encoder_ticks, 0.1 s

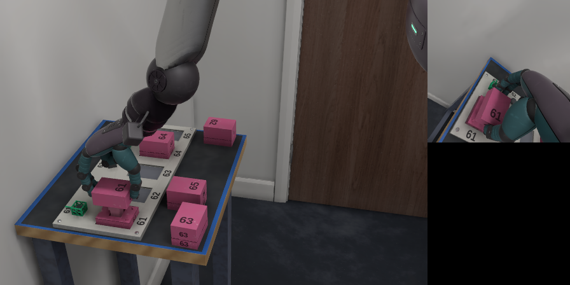R joints -12 72 7 91 34 -24 -25, 590 149 61, 0 0 -100, 100 1 0, 56, tips 15 10 124, 24 81 125, 6 81 125, -10 43 56, -22 41 51. Torso joints 887. Base. Camera 260 761 572, 21 -82 -53, -97 -24 -1
1912,2867,2127,3085,2440,1775,1759,56,15,10,124,24,81,125,6,81,125,-10,43,56,-22,41,51,887,0,0,2048

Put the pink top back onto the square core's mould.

1914,2872,2130,3085,2436,1767,1763,41,16,21,124,23,75,125,6,76,124,-10,43,56,-21,41,52,887,0,0,2048
